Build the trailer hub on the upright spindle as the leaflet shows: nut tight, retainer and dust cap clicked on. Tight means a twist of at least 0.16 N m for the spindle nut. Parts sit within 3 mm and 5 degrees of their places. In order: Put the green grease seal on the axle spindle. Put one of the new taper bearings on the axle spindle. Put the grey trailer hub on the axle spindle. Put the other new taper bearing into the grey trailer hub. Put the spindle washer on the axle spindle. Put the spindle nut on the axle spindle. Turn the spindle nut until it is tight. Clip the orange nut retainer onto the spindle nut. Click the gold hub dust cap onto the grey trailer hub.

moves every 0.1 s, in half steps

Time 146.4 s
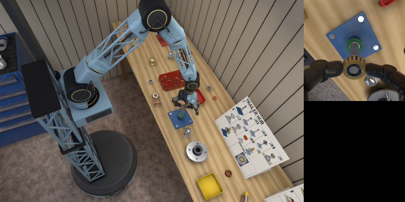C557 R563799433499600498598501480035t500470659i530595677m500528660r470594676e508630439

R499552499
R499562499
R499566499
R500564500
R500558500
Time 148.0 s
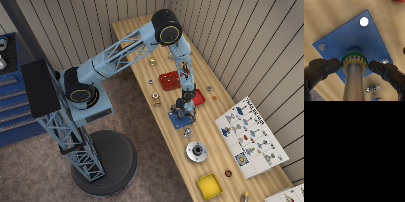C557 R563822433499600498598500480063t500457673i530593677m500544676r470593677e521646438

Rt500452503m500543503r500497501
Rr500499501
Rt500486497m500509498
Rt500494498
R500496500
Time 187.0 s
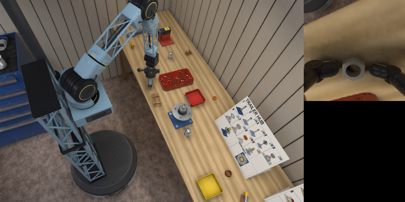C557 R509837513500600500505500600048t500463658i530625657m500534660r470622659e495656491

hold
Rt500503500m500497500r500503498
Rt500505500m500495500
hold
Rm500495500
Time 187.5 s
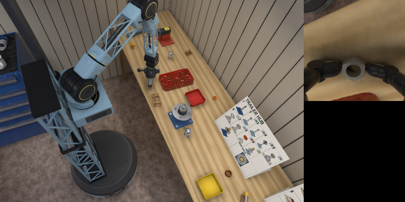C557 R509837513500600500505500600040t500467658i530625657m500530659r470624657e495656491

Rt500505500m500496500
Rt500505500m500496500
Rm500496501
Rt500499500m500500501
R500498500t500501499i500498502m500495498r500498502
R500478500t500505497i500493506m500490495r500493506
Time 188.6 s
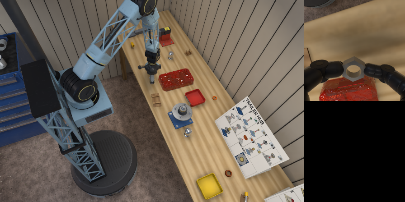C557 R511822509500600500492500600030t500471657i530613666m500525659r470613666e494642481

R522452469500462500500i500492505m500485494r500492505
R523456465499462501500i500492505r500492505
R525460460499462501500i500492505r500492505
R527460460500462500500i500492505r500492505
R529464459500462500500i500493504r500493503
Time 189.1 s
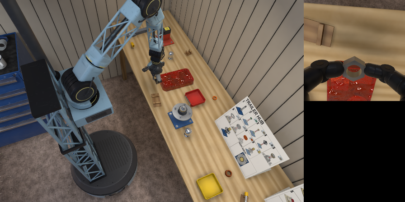C557 R517810500501600500457500590030t500472657i530602673m500525659r470601673e498633465

R529466459500462500500
R529470456500462500500
R529470456500462500500r500497501
R530472454499462501500
R530474454499462501500
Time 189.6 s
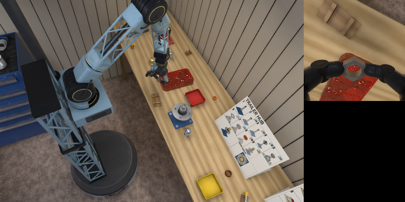C557 R524802489501600500428500570030t500472657i530598676m500525659r470595676e503628447

R531476453500462500500
R530476454500462500500
R531478453500464500500
R533480451500464500500
R533482451500462500500
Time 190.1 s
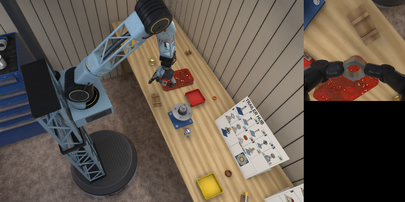C557 R533796476501600500409501541030t500472657i530597676m500525659r470594676e507625429

R531482453500462500500
R533482451500462500500
R533482451500462500500
R531484450500462500500
R533486451500462500500
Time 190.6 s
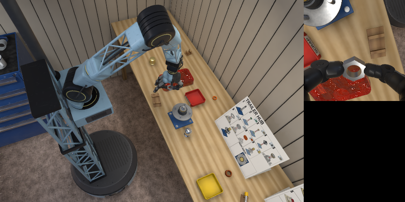C557 R541792463501600500400501506030t500472657i530597676m500525659r470594676e509625410

R533486451499462501500
R533486451500462500500
R533486451500462500500
R531486450500464500500
R532488449500464500500
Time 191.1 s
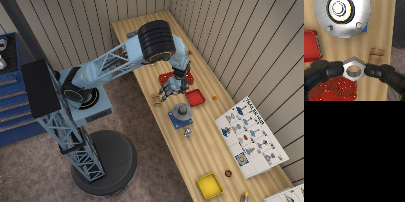C557 R549788451501600500404500471030t500472657i530597676m500525659r470594676e509627393

R532490449501462501500
R533492451501462501500
R530492454500466500500
R523498465500472500500
R517504475500480500500
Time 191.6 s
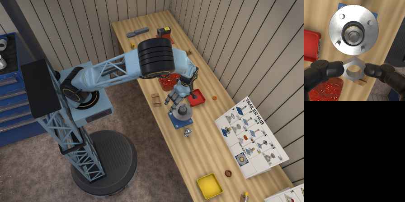C557 R557786439500600500418500443030t500472657i530597676m500525659r470594676e509631379

R509504487500488500500
hold
hold
hold
R510516485
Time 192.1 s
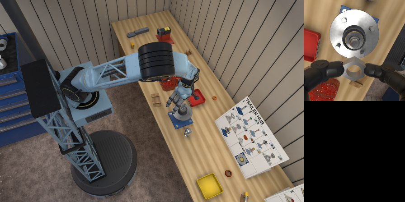C557 R558787437500600500421500438030t500472657i530597676m500525659r470594676e509632377

R520534472
R521544470
R519542479
R509536490
R503530497
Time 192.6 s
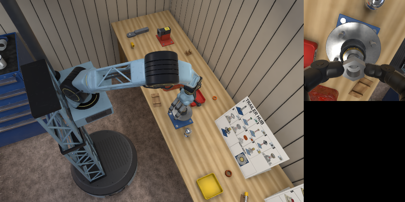C557 R563796431499600500421500438030t500472657i530597676m500525659r470594676e514640374

R500526500
R500524500
hold
R500504500
hold
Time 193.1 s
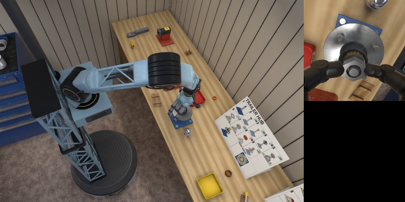C557 R563801431500600500421500438030t500472657i530597676m500525659r470594676e517642376

hold
R500502497
R500504497
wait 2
R500504497499512499500
R500504497499528499500
R499504499500548500500
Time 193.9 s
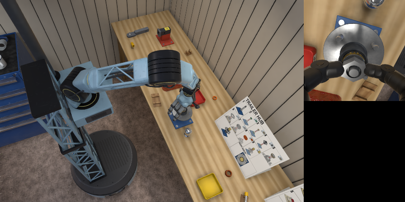C557 R563801431500600500416500446030t500472657i530597676m500525659r470594676e517641378

R499504499500568500500
R499504499500586500500
R499504499500598500500
R499504499500604500500
R499504499499606501500
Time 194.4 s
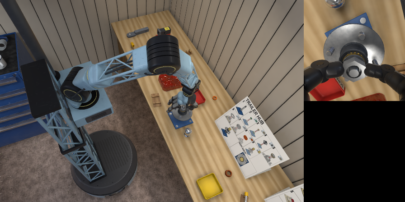C557 R562801431501600500402501520030t500472657i530597676m500525659r470594676e516636390

R500504500499608501500
R500504500500610500500
R500504500500610500500
R500504500500608500500
R500504500499608501500
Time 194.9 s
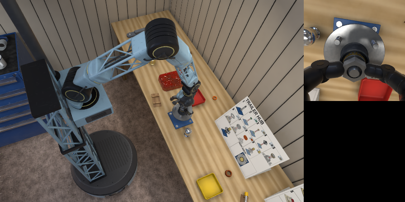C557 R562801432500600500462500593029t500472657i530597676m500525659r470594676e514631404

R500504500499608501500
R500504500499608501500
R501504499500608500500
R501504499500608500500
R501504499500608500500
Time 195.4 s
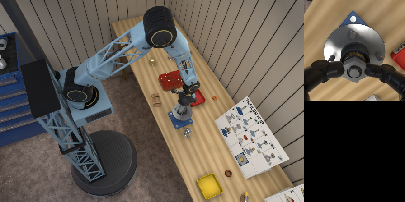C557 R562801432500600500556500583030t500472657i530597676m500525659r470594676e512630418

R501504499499610501500
R501504499499610501500
R501504499500608500500
R501504499500608500500
R501504496500608500500
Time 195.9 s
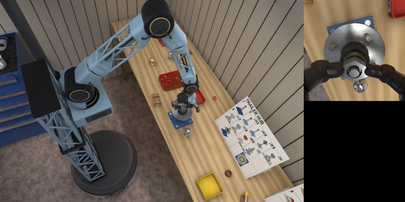C557 R563801432500600500600500499030t500472657i530597676m500525659r470594676e510630432

R501504496499608501500
R500504497499608501500
R500504497500610500500
R500504497499610499500
R500504497499608499500
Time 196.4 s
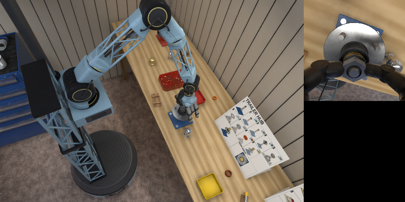C557 R563801432500600500555500416030t500472657i530597676m500525659r470594676e508632446

R500504497500608500500
R497504497500608500500
R499504499500606500500
R499504499500604500500e488528564
R499504499500602500500
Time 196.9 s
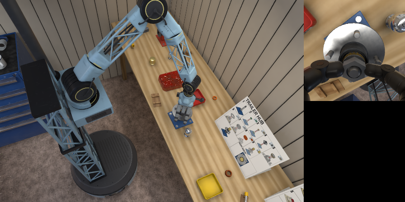C557 R563802431500600500462500407030t500472657i530597676m500525659r470594676e505637461

R499504499499600501500
R499502499499574501500
R499502501499536499500
Ri500499500m500484493
hold
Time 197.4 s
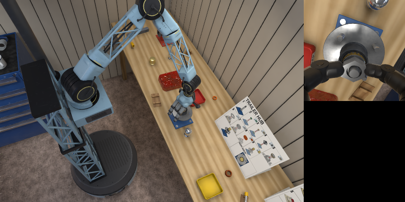C557 R563802431500600500421500439030t500472657i530597676m500525659r470594676e503641469

Rt500508498m500485493
Rt500504499m500492497
R500504500t500499500i500501500m500499500
R500504500501498501500m500501500
Rt500499500
Rt500499500m500501500
Rt500498500m500501500
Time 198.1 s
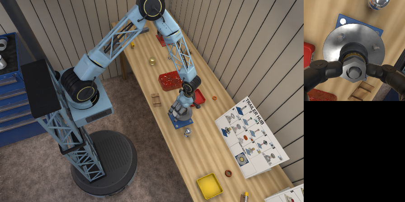C557 R563802431500600500422500438034t500470657i530597676m500527660r470594676e504642469

R499500501500492500500t500494500i500503498m500505500r500504498
R500500500500480500500t500491501i500515491m500509500r500515492
R500500500500462500500t500494501i500517490m500507500r500517491
R500500500500440500500i500516490m500504500r500521488
R501500501500420500500i500514490r500517488
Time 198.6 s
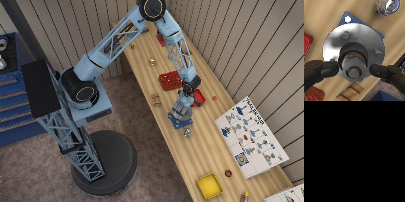C557 R563802431500600500441500419049t500463658i530613666m500535660r470611667e504640465

R500498500500406500500i500510492r500512491
R500498500500398500500t500501500i500508493r500507494
R499500501500394500500
R500500503501392501500r500502498
R499500501501390501500i500504497
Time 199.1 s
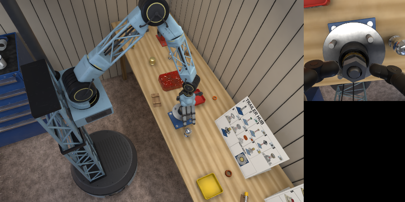C557 R563802432500600499530499405048t500463658i530621660m500535660r470624658e507634452

R499500499501390501500
R500498500503392500500i500503497
R499498501503392500500
R497500500500392500500
R497500500500392500500
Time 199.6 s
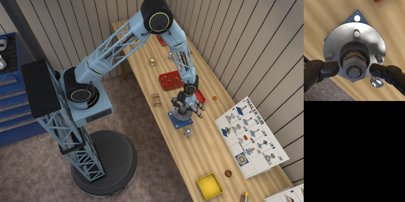C557 R562802432500600500597500475048t500463658i530625657m500535660r470624657e510631436

R499500499501392501500
R500500497501392501500
R500500497501392501500
R499500499501392501500
R499500499500392500500
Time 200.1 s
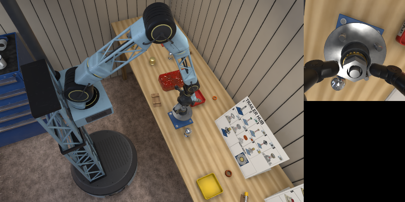C557 R562802432500600500572500569048t500463658i530625657m500535660r470624657e512630422

R499500499500392500500
R499500499501392501500
R500500497501392501500
R501500496503392500500
R501500499503392500500
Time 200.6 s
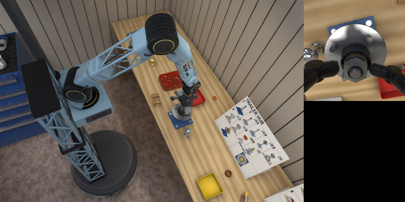C557 R562802431500600500480500598048t500463658i530625657m500535660r470624657e514631407

R500500500500392500500
R501500499500392500500
R500500500501392501500
R501500499501416501500
R501500499501458499500
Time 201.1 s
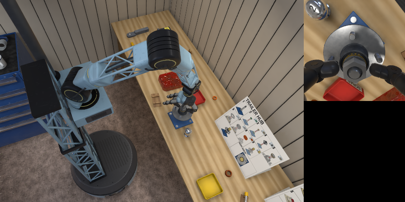C557 R562802431500600500409500541048t500463658i530625657m500535660r470624657e516635392

hold
hold
hold
Rt500503500m500496500
Rt500504500m500495500
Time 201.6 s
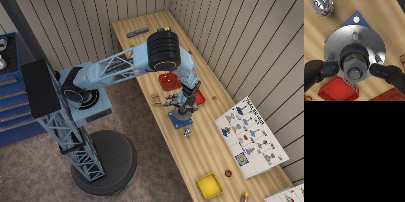C557 R562802431500600500407500537048t500464658i530625657m500534660r470624657e516635392

Rt500504500
R500500500500502500500m500495500
Rt500505500m500495500
Rt500506500
Rt500505500m500501500
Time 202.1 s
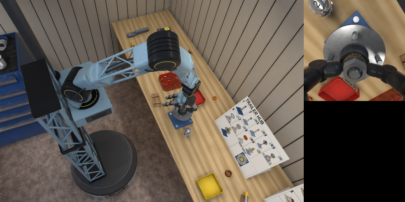C557 R562802431500600500407500538035t500470658i530625657m500528660r470624657e516635392

R500500500500502500500t500504500m500501500
Rt500499499m500497499
R500500500500504500500t500502498i500495505m500490497r500495504
R499500499500512500500t500506496i500493506m500485494r500493506
R500500500500524500500t500508496i500493506m500485493r500493506
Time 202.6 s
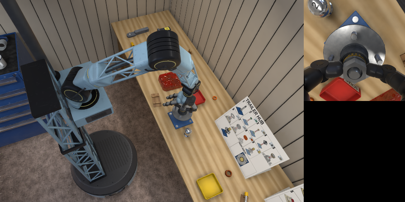C557 R562802431500600500409500542031t500471657i530622660m500526660r470621660e516635393

R500498500500546500500t500509497i500492506m500485494r500492506
R500498500500568500500i500492506r500492506
R500498500499588501500i500492506m500485494r500492506
R501498501499602501500i500492505r500492505
R501500501500606500500i500492505r500492505
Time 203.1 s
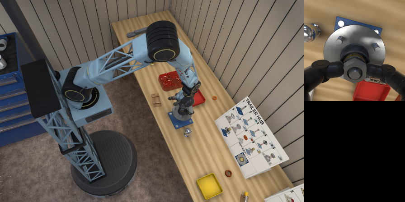C557 R562802431500600500454500589030t500473657i530610668m500526660r470610668e515632403

R501500501499606499500i500492505r500492505
R501500501499606499500i500492505r500492505
R503500500500608500500i500493504r500492504
R503498500500608500500
R503500500499606501500
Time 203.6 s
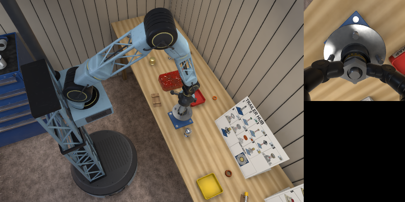C557 R562802432500600500548500588030t500473657i530599675m500526660r470598675e513630417

R504500498499606501500r500497501
R504500498500606500500e492500557
R504500498500606500500
R503500497499608501500
R504500496499608501500
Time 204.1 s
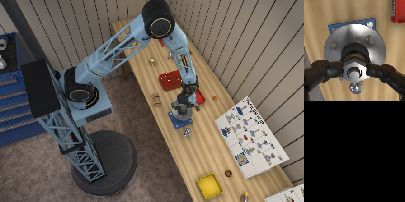C557 R562802432500600500600500509030t500472658i530599675m500526660r470595676e511630432

R503500494499606499500
R501500496499606499500
R501500496500608500500
R500500494500608500500
R500500494500606500500
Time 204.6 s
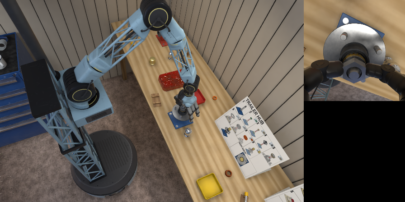C557 R563802432500600500563500422030t500472658i530599675m500525660r470595676e509633445

R498500496500606500500
R498500496499606501500
R497500497499606501500
R497500497499606499500
R497500497499604499500
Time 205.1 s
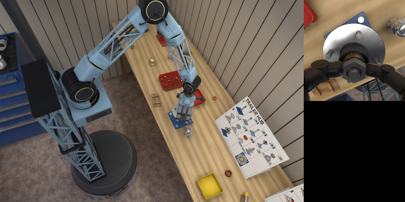C557 R563802431500600500470500405030t500472658i530599675m500525660r470595676e506638460

R496500499500602500500
R497500500500600500500
R497500500499598501500
R497500500497594500500
R499500501499592499500e484530550
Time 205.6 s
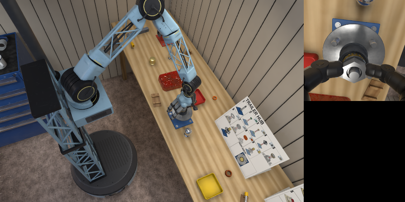C557 R563802431500600500406500465030t500472658i530599675m500525660r470595676e503644473

R499500501500592500500
R499500501500590500500
R500500503500582500500
R500498503500552500500
hold
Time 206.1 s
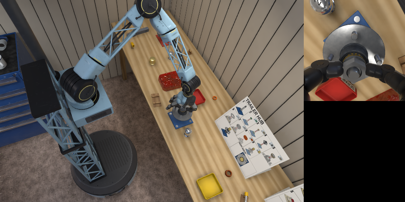C557 R562802431500600501407500537030t500472658i530599675m500525660r470595676e500650482

R501500501499502501500
hold
hold
Rt500507497i500499500m500489495
Rt500502499m500496499
Rt500499500i500501500m500500501
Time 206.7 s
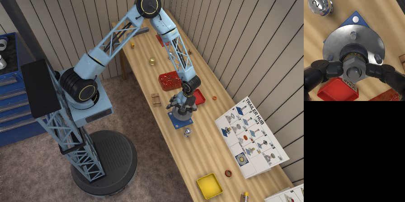C557 R562802431500600500408500538031t500472658i530598675m500526660r470595676e500651482

Ri500501500m500501500
R501500501499496499500t500499500
R501500501499494499500t500499500
R500500500500486500500t500497500m500502499
R501500499500474500500t500492501i500508495m500507499r500510495
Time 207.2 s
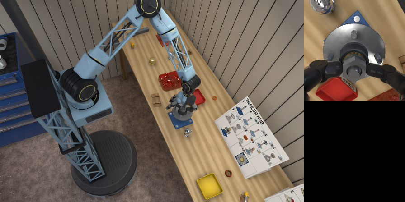C557 R562802431500600500406500533035t500469658i530599675m500528660r470595676e500650482

R501500499500454500500t500491501i500514491m500509500r500519489e505490486
R500500500500434500500t500495500i500515490m500506500r500520488
R500500500500418500500i500516489r500519488
R501498499500410500500i500513490
R501498499501406501500i500510492r500509493
